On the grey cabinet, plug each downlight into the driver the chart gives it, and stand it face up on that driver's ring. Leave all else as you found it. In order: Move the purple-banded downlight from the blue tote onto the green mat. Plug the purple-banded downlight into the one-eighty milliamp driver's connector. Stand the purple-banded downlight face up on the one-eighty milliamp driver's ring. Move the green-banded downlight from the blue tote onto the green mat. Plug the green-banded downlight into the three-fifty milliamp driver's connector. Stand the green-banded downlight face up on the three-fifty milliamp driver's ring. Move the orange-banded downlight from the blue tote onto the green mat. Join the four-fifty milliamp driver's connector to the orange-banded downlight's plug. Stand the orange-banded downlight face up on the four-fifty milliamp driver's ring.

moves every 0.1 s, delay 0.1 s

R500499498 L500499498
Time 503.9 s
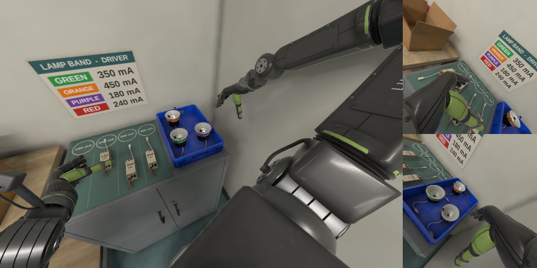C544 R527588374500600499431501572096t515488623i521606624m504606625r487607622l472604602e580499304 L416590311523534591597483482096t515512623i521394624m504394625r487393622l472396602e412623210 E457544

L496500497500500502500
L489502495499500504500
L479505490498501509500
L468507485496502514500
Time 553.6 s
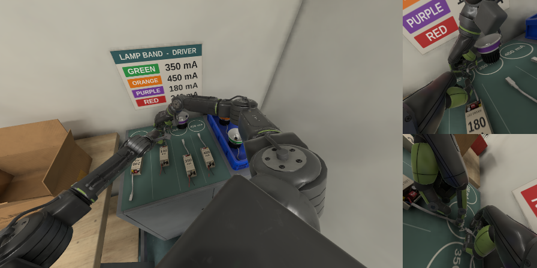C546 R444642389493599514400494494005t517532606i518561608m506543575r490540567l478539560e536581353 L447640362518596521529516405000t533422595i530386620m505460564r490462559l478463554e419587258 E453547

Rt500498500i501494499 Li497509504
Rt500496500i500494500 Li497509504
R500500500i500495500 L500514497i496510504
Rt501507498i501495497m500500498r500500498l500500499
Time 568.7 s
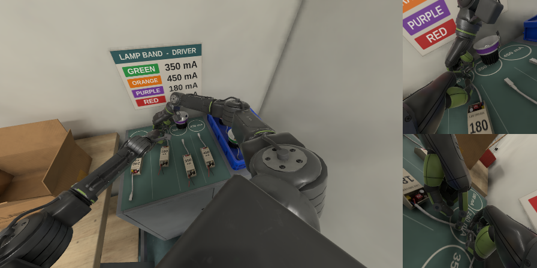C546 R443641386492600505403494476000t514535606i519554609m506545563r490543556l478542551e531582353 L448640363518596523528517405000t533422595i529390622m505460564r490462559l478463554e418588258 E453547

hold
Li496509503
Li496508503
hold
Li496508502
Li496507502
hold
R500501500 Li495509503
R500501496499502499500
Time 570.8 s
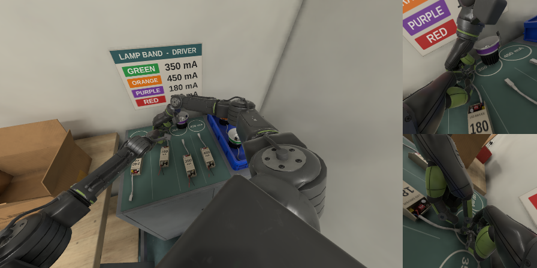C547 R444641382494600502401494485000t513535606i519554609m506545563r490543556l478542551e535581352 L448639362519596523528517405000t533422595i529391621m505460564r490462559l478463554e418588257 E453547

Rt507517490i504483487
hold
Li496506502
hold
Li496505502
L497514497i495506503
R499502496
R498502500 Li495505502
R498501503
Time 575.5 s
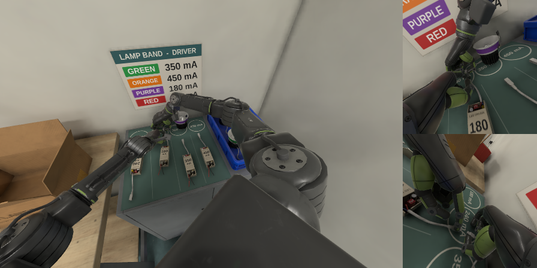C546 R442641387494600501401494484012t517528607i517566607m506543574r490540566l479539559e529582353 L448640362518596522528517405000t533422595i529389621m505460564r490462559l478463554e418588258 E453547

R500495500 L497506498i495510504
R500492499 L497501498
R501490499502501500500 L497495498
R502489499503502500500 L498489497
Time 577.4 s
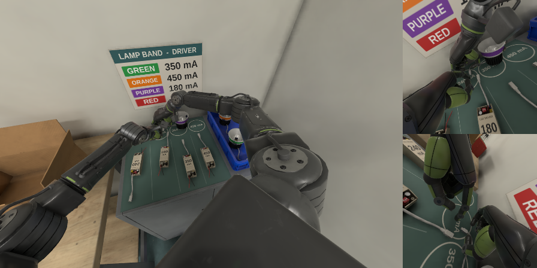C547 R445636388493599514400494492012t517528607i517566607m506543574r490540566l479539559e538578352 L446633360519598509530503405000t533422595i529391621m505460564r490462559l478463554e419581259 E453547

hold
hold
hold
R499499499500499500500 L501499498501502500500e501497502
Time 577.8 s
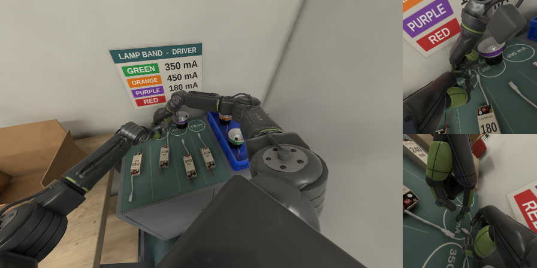C547 R445636387493599514400494492012t517528607i517566607m506543574r490540566l479539559e539578352 L446633360519598509530503405000t533422595i529391621m505460564r490462559l478463554e419581259 E453547

R498500499500498501500 L502499498502504500500
R497500498500498501500 L504499499503508500500
R498500498500498500500 L506500498503510499500
R499499499500498500500 L506499498504510500500
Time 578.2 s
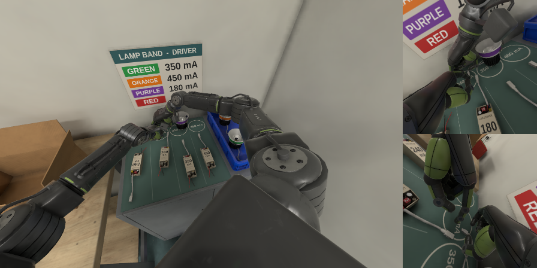C547 R444637387492599513401494490012t517528607i517566607m506543574r490540566l479539559e537579352 L448633360520597510522506403000t533422595i529391621m505460564r490462559l478463554e418581258 E453547

L505498499504509500500
L503498499502506500500
L501499498
hold
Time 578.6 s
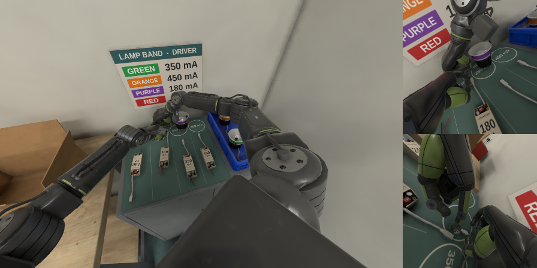C547 R444637387492599513401493488012t517528607i517566607m506543574r490540566l479539559e537579352 L449633360521597512511510401000t533422595i529391621m505460564r490462559l478463554e417582258 E453547

hold
hold
R499501499 L501501499
R499503499500499500500 L502504499
R499505499 L502506500
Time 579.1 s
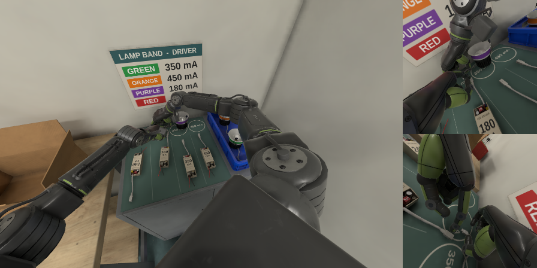C547 R444638388492599513401493488012t517528607i517566607m506543574r490540566l479539559e536580352 L450635361521597512511510401000t533422595i529391621m505460564r490462559l478463554e418583258 E453547

R499505500 L501507500
R499505499 L501506499
R500504499 L501505498
R500503498 L501504497501501500500
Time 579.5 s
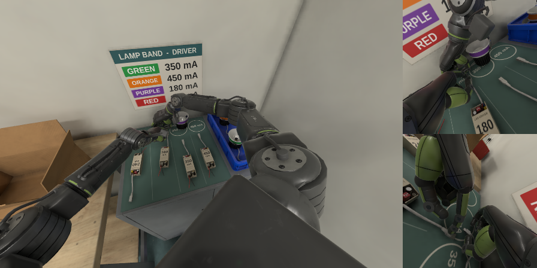C547 R443641388492599513401493488012t517528607i517566607m506543574r490540566l479539559e535581351 L450638361521597512511510401000t533422595i529391621m505460564r490462559l478463554e420584258 E453547

R500501498 L501504497
L500503497
L500502497
Li500501501
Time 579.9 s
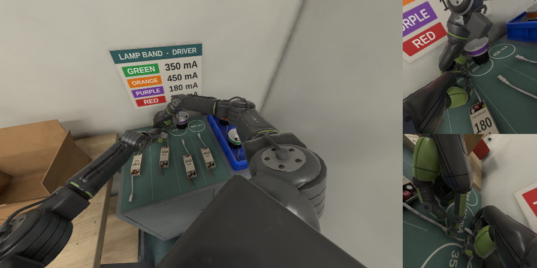C547 R443641388492599513401493488012t517528607i517566607m506543574r490540566l479539559e535582351 L450639361521597513510511401000t533422595i529389621m505460564r490462559l478463554e419585258 E453547

Rt501500499 L500501498
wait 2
L500502498
L500505498i499502501
L500508498
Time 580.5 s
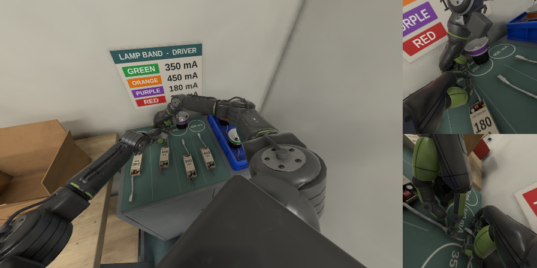C547 R443642388492599513401493488012t518528606i517566607m506543574r490540566l479539559e535582351 L450639361521597513510511401000t533422595i529389621m505460564r490462559l478463554e419586258 E453547

Rt500500501 L500509498i499503501
L500510498
L500511498
L500511498i498505502
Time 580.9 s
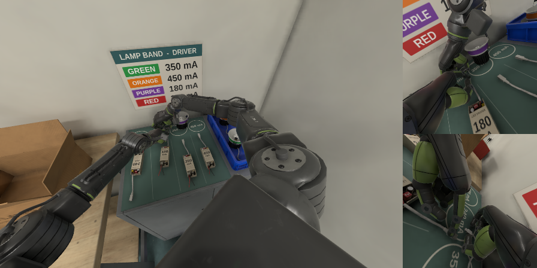C546 R443641389492599513401493487012t518528607i517566607m506543574r490540566l479539559e535582352 L450640362522596516510514401000t533422595i530388620m505460564r490462559l478463554e420587258 E453547

hold
Li497506503
hold
Li497507503
R500500500 L500511497
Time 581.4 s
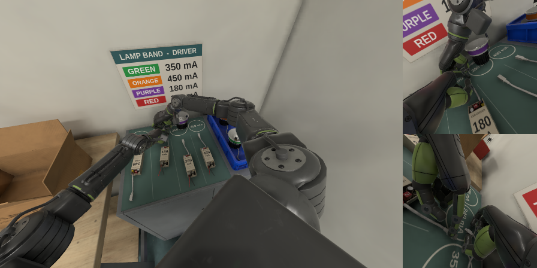C546 R443642389492599513401493488012t518528607i517566607m506543574r490540566l479539559e535582352 L450640362522596517510515402000t533422595i530388621m505460564r490462559l478463554e419587258 E453547

L500512497
R500501500 L500513497i497507502
R500502500 L500513497
R500499500 L500512497i496508503
hold
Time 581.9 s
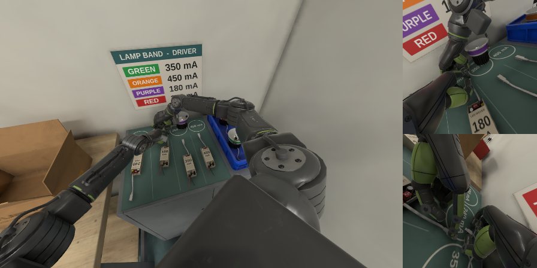C546 R443642389492599513401493488012t518528606i517566607m506543574r490540566l479539559e534582353 L450640363522596518510516402000t533422595i530387620m505460564r490462559l478463554e419588258 E453547

hold
Li496510504
L500511497
Li496511504
Rt500505500i501496501
R500498500 L499513497i497511504
R500499500i501495500 Li497511504
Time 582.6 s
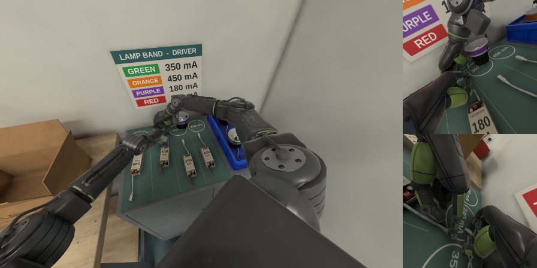C546 R443641389492599513401493488009t518530607i518565608m506543574r490540566l479539559e534582352 L450640363522596518510516402000t533422595i529388621m505460564r490462559l478463554e419588258 E453547

Ri500495500 Li497512504
Ri500495500
Rt500501500i500495500 L500514497
Rt500503500i501495500
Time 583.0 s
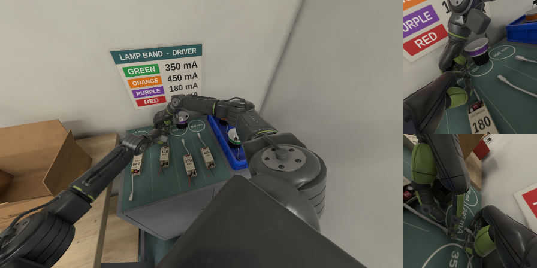C546 R443641389492599513401493488003t518533607i518559608m506543574r490540566l479539559e534582353 L450640363522596518510516402000t533422595i529389621m505460564r490462559l478463554e420588258 E453547

Rt500504500i501495500 L500514496
Ri501495500 Li496512504
Rt501504497i501495497m500500499r500500499l500500499 Li496513504
Rt501511492i502489491m500500497r500500497l500500498
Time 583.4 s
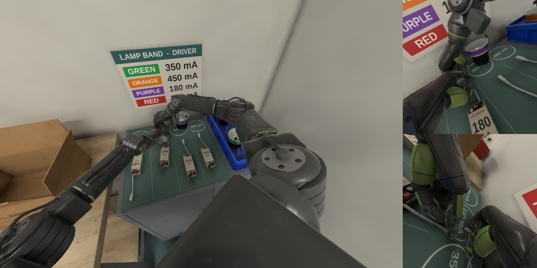C546 R443641389492599513401493488000t518535608i519555609m506543574r490540566l479539559e534582353 L450640363522596519510517402000t533422595i529389621m505460564r490462559l478463554e419588258 E453547

R502500500t502518488i503484487l501500497 L500515496
R505500498m500500497r500500497
R508499497500499500500t502519489i503483488m500500497r500500497l501501497
R509499498m500500497r500500497 Li496514504
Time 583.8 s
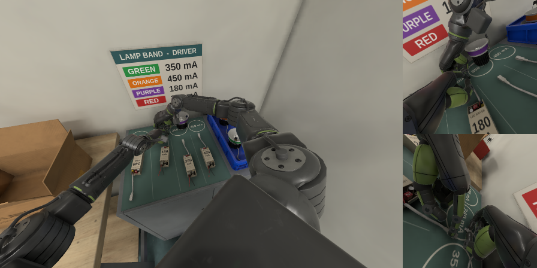C546 R444641389492599513401493487000t517535606i519554608m506543570r490540562l479539556e536582353 L450640363522596519510517402000t533422595i529389621m505460564r490462559l478463554e420588258 E453547

R510500499m500500497r500500497l500500498
R510500498m500500497r500501497l500500498
R510499499
R509500499500499500500t504519488m500500497r500501498l500501498
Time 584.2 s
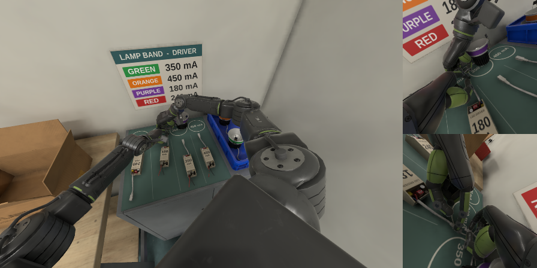C546 R448641388492599513401494487000t517535607i519554608m506543567r490540559l479540553e541581352 L450640363522596519510517402000t533422595i529389621m505460564r490462559l478463554e419588258 E453547

R507500500 Li496515504
R505500499
Rm500501498r499501499l500501499
hold
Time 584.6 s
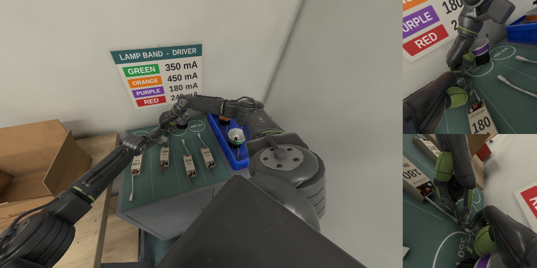C546 R451641387492599513401494486000t517535606i519554608m507543564r490541557l479541552e543581352 L450640363522596519510517402000t533422595i529389621m505460564r490462559l478463554e419588258 E453547

hold
Rm500501500r500501499
Li496516504
hold
Li496516505
Li496517505
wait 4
R501501501
